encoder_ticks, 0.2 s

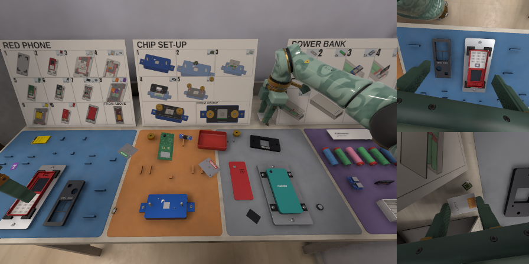R joints 90 29 -78 57 -135 109 83, 640 -253 38, 0 4 -100, -100 0 0, 45. L joints 139 102 -116 136 141 -130 74, 307 410 120, -1 0 -100, 17 99 -1, 110. Torso joints 267. Base. Head 0 48. Camera 175 0 448, 67 0 -74, 0 -100 0
3075,2376,1158,2698,517,3287,2987,45,3632,3205,726,3592,3652,566,2887,110,267,0,0,2048,2049,2591

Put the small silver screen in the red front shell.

3071,2429,1161,2807,515,3307,3031,43,3632,3205,725,3592,3651,566,2887,110,267,0,0,2048,2050,2591
